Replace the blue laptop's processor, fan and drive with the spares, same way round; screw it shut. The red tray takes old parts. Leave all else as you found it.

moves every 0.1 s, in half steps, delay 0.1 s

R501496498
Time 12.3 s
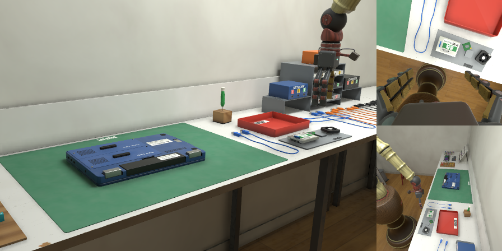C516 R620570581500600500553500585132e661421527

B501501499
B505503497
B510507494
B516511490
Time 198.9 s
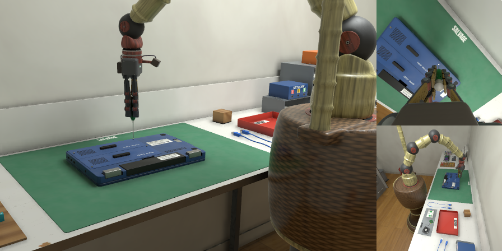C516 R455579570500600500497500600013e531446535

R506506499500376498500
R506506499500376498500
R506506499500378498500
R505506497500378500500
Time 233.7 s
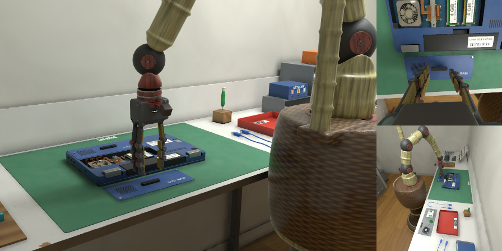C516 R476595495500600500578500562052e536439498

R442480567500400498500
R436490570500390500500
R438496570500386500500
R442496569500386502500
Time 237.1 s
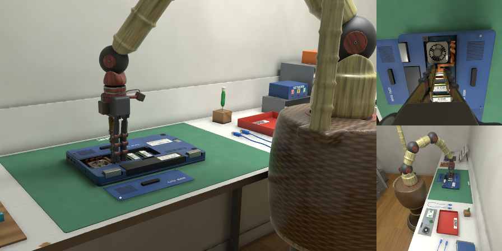C516 R449601524500600500440500580023e520455513

hold
hold
hold
hold
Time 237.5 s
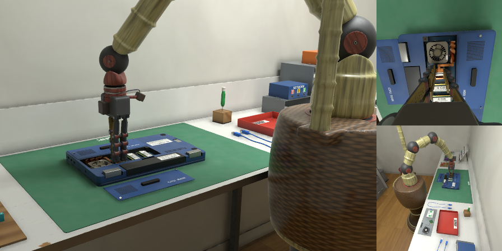C516 R449601524500600500440500580022e520455514

R502496500
R502492500
R502488500
R502484500
R502480500
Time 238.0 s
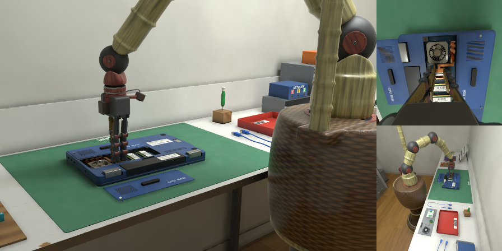C516 R449600524500600500440500580022e520454513

R504484501
hold
hold
hold
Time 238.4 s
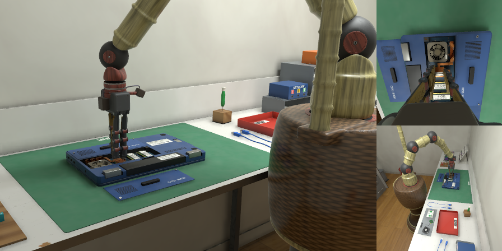C516 R449598524500600500440500580022e521453513

hold
R501480498
R499464494
R475456479
R450462460
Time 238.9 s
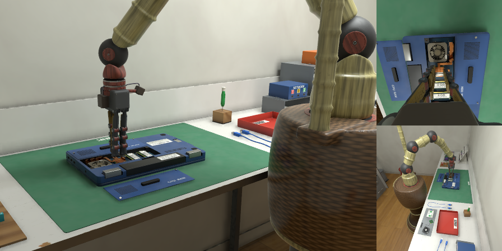C516 R448595524500600500440500580022e522451513

R418474439
R400488425
R398500421
R405508428
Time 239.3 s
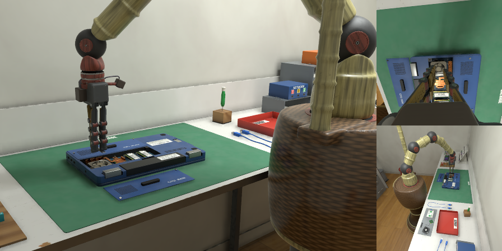C516 R433590512501600500440500580022e516456507

R430520446
R457536465
R482556484
R497564495
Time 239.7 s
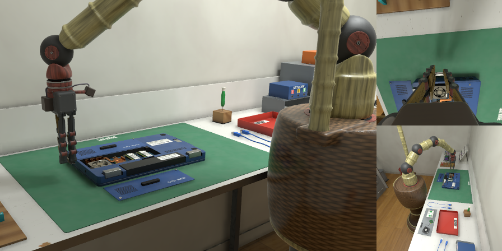C516 R417594500501600500440501580022e506469501

R504556501
R504536501500500502500
R504514501
hold
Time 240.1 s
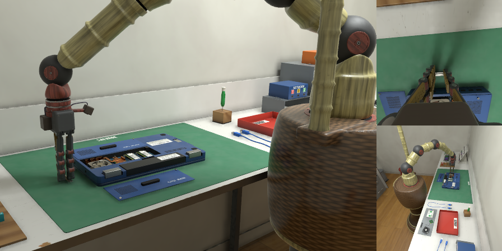C516 R416606499500600500440500580022e503477500

hold
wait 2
R502498501500500500514
hold
hold
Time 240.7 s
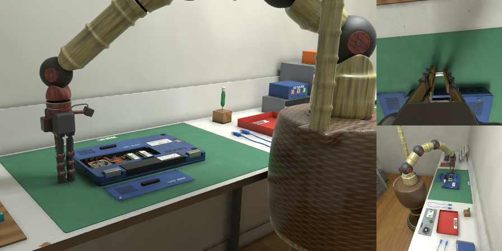C516 R416607499500600500440500580022e503477500

hold
hold
hold
R504498499
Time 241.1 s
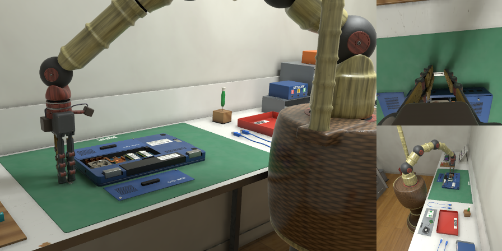C516 R416607500500600500440500580036e503478500

hold
hold
hold
R504484499500500500490
R504466499500500500490
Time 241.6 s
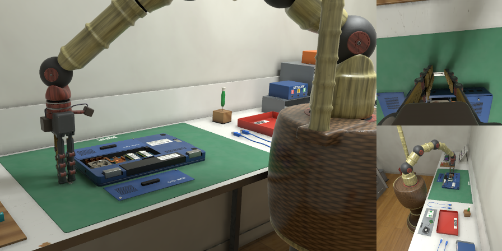C516 R416607500500600500440500580036e503478500

R502442500500500500478
R507428503500504500500
R520432514500520500500
R539446528500542500500
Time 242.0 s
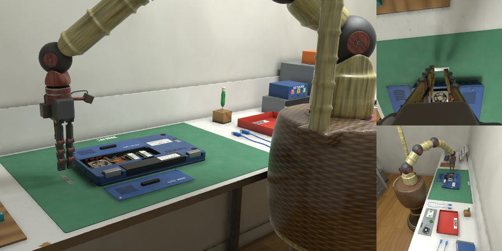C516 R417596500500600500442500582022e506471500

R559466544500570500500
R572478553500590500500
R581488557502602500500
R581494557501604498500
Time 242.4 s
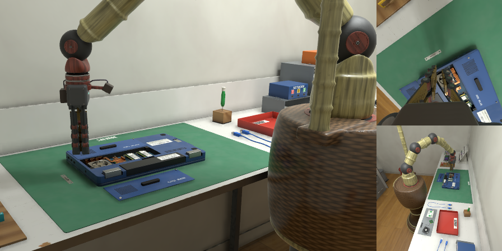C516 R429590510499600500492500600014e513459505

R581498557500604498500
R579500558500602498500
R574506553502590500500
R564510545502572500500
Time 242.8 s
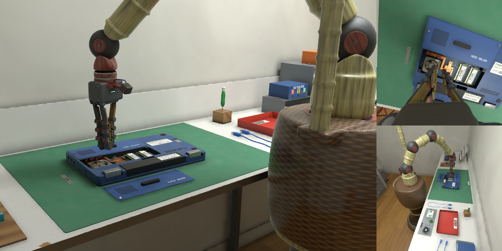C516 R445590522500600499561501579014e521451511

R541514527500544500500
R522514515500520498500
R507508504
hold
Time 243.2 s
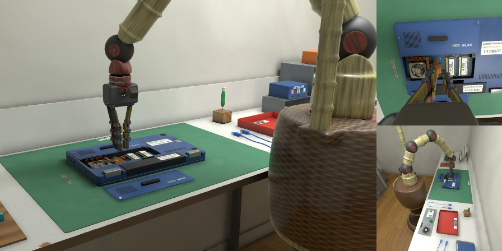C516 R452594527500600499581500559014e525449515

hold
hold
hold
R504496499
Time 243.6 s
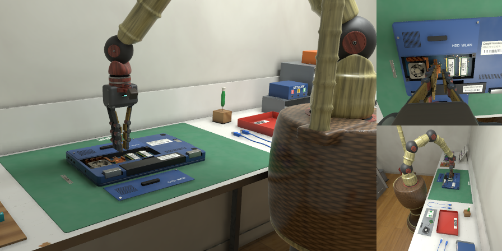C516 R452594527500600500580500559014e524449515

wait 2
R502506500500498500500
R504518501500496500500
R504528501500498500500
R504528499500502502500
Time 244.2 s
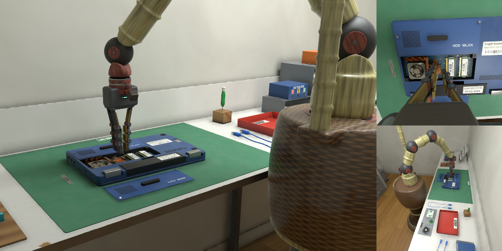C516 R452596527500600500579500561014e524450515

R504522499
R504510499
R502502500
hold
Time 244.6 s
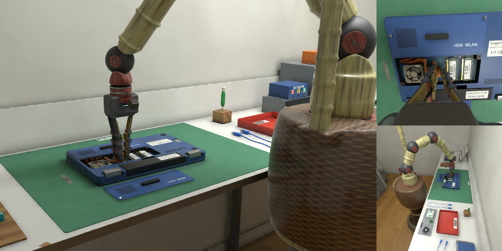C516 R452601527500600500580500560014e522453515

hold
R502498500500500500486
hold
hold
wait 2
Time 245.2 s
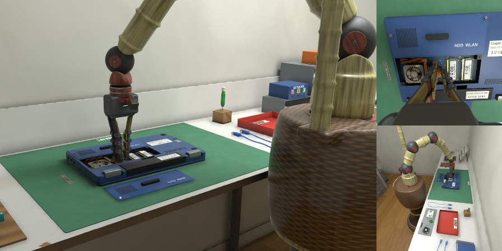C516 R452601527500600500580500560014e522453515

R504498501
hold
hold
hold
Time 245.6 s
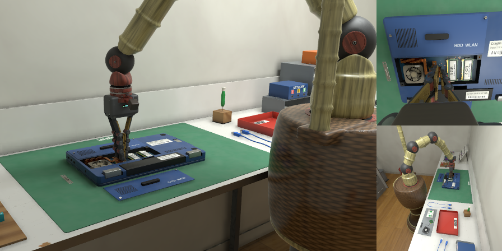C516 R452601527500600500580500560004e522453515

hold
hold
hold
hold
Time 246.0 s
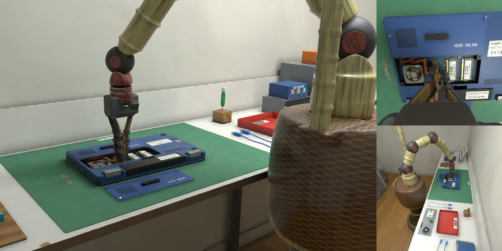C516 R452601527500600500580500560003e522453515

hold
R502480500
R502462500
R501442504
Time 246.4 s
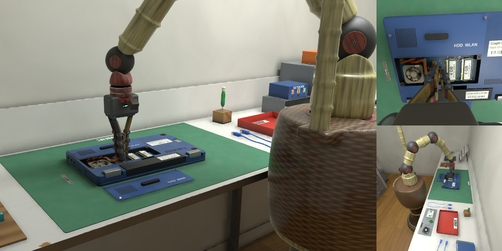C516 R452601527500600500580500560003e522453515

R499436513
R490444545502500501500
R479458579504500501500
R470476610505500503500
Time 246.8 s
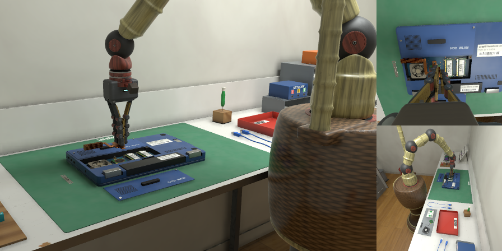C516 R451589531499600501580500560003e526447516

R465486623507500504500
R466494629508500506500
R466498627510500508500
R469504622510500508500
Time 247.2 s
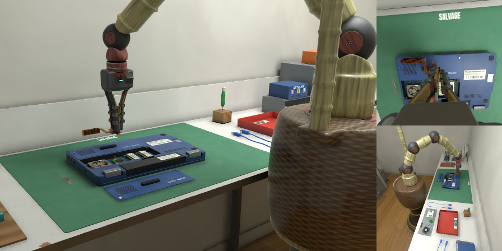C516 R444586555497600504580500560003e524451527

R472514609510500506500
R479530579
R488544546
R496560519
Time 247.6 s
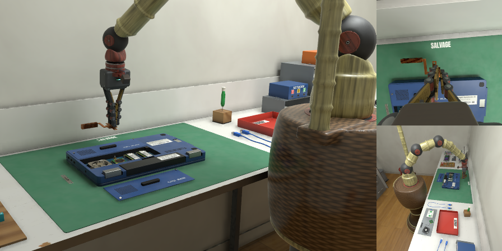C516 R438590578494599508580500560003e521460538

R501566504
R503556497
R503536497
R503514497
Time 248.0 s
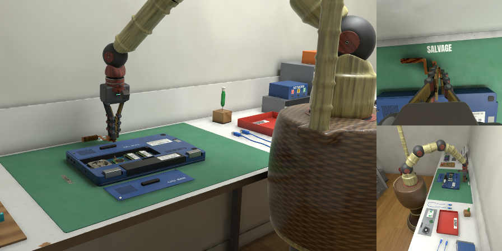C516 R437603581494599509580499560003e517469540

hold
hold
R502496500
R502496500500500502510
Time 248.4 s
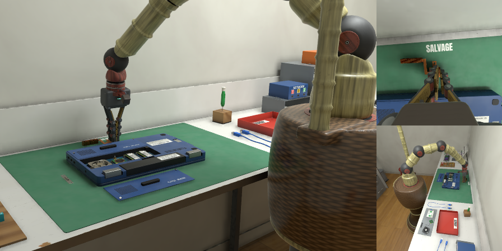C516 R437605580494599509580500560003e517470541

R502496500500500502507
hold
hold
hold
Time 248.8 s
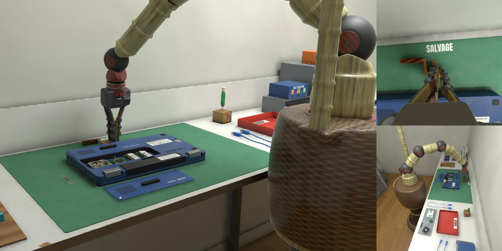C516 R437605580493599510580500560005e517470540

hold
hold
hold
hold
R502482500500500500526
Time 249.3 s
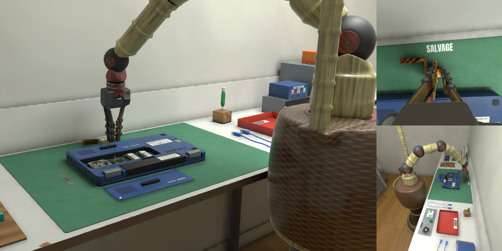C516 R437605580493599510580500560013e517470540

R502464500
R502442500
R506432492
R509436469
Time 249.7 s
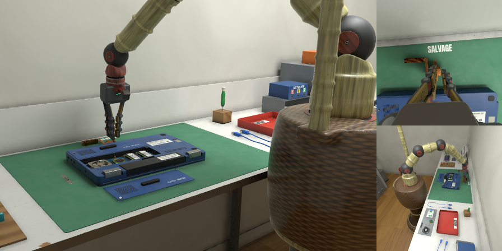C516 R437600580493599510580500560014e518466540

R517452439502500501500
R524470408507500503500
R528478389508500506500
R531488378508500506500
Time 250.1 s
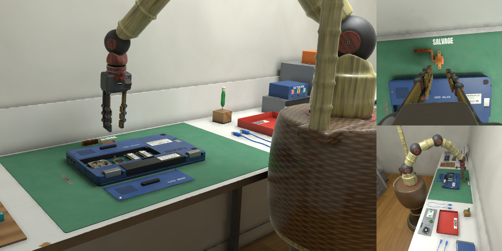C516 R439590569491599512580500560039e523455532

R531494376507500504500
R529502378507500504500
R527506387505500505500
R525512404505500503500
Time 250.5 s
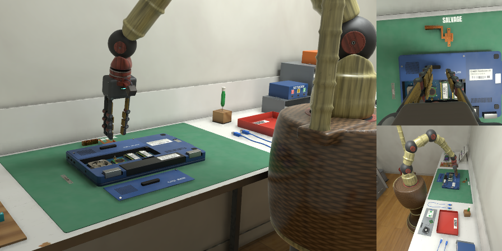C516 R445589543487597518580500560039e527447516

R522516425503500503500
R514520456
R508518480
R505510495
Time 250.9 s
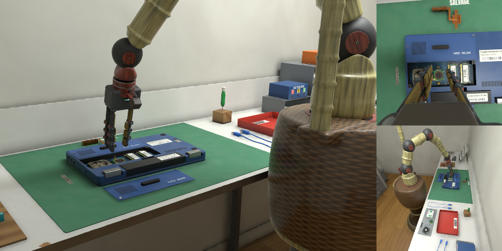C516 R449593527484596521580500560039e529447507

R503502497
R503496497500500500500
hold
hold
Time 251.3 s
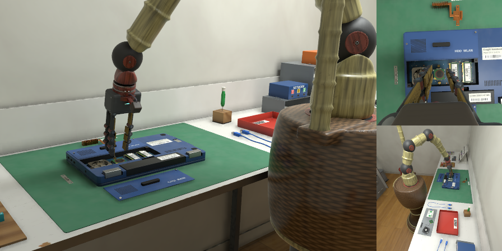C516 R449595526485597521580500560039e528448507

R502496501
hold
hold
hold
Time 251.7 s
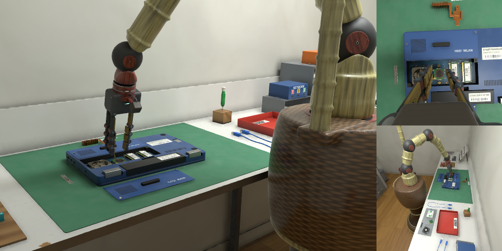C516 R449595527485597521580500560039e528448507

hold
R502506500
R502518500
R502528500
R502528500
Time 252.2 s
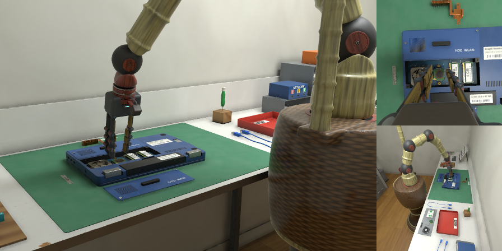C516 R449598527485597521580500560039e527449507

R502522500
R504510499
R502500500
hold
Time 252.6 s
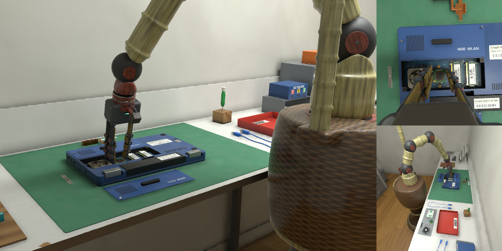C516 R449602527485597521580500560039e525453507

hold
R504496501500500500492
hold
hold
R502496500
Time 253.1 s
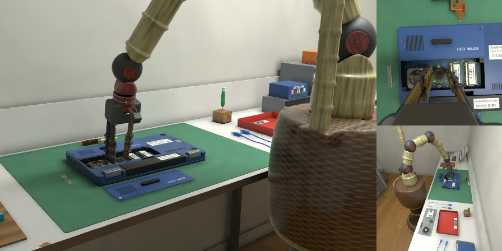C516 R449602527485597521580500560039e525453507

hold
hold
hold
R504498499500500500496
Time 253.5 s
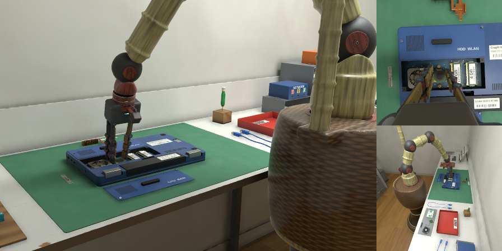C516 R449602527485597521580500560034e525453507

hold
hold
R504482499
R504462501
R508434506
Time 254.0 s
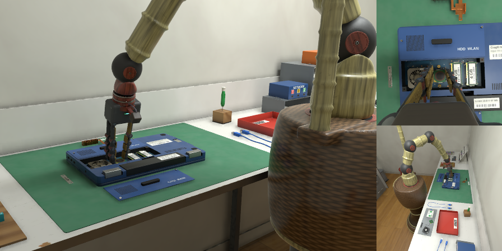C516 R449602527485597521580500560034e525452507

R518418514
R541424536
R565440559
R582460578500500498500
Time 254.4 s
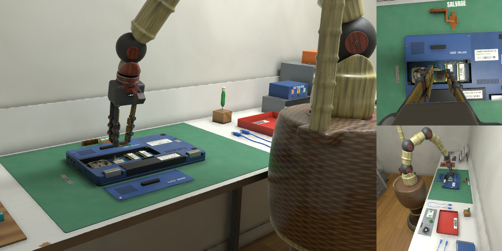C516 R453587530484597521580500560034e534442508

R590472586498500499500
R596484588
R599490590499500496500
R601496591499498496500
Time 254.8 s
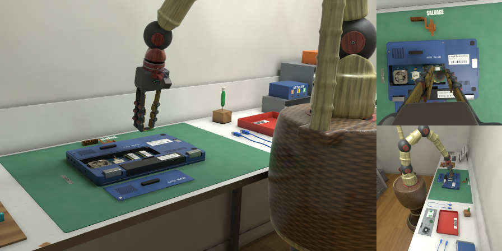C516 R471582547484597519580501560034e546433517

R602498593
R604496593500500498500
R604496593499500496500
R602496595
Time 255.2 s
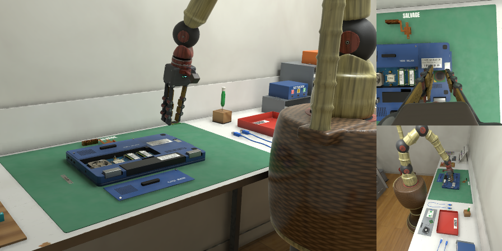C516 R491581567485597517579501561034e556429526

R602498595499498496500
R602498595
R602496595
R604496595499500496500
